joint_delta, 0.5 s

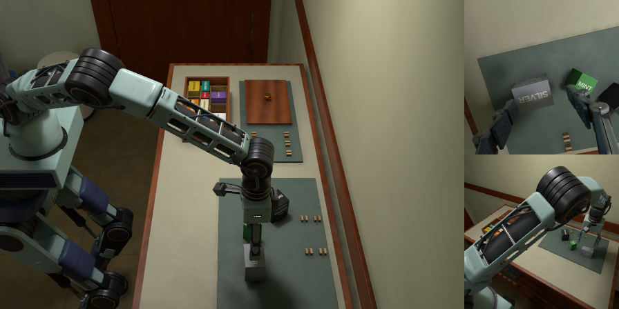R joints 38 55 26 72 -25 59 -11, 594 -244 123, 0 0 -100, -4 100 0, 81. Torso joints 369. Base. Camera 528 -906 1077, 1 71 -71, 100 -1 1

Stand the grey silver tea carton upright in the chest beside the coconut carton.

R502529494466497502483500 B500500500
